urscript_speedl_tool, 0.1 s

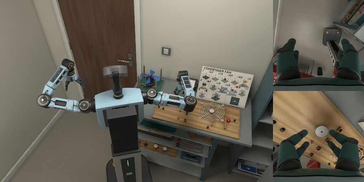R 339 1345 1361, 1 100 -5, 95 1 32, 54, tips 19 -35 131, 19 35 131, -19 35 131, -19 -35 131. L -528 1143 1281, 0 100 0, 98 0 18, 112, tips 19 66 131, 19 -66 131, -19 -66 131, -19 66 131. Base. Camera 1457, -2 69 73, 100 4 0

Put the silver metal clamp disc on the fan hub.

speedl(in_tool([-0.021, 0.015, 0.118, 0.00, 0.08, -0.13]), a=5) # right
rq_move(132) # right
set_thumb([0.000, 0.000, 0.000]) # right
set_index([0.000, 0.000, 0.000]) # right
set_middle([0.000, 0.000, 0.000]) # right
set_ring([0.000, 0.000, 0.000]) # right
speedl(in_tool([0.000, 0.000, 0.000, 0.00, 0.00, 0.00]), a=5) # left
rq_move(0) # left
set_thumb([0.000, 0.000, 0.000]) # left
set_index([0.000, 0.000, 0.000]) # left
set_middle([0.000, 0.000, 0.000]) # left
set_ring([0.000, 0.000, 0.000]) # left
set_base([0.000, 0.000, 0.00])
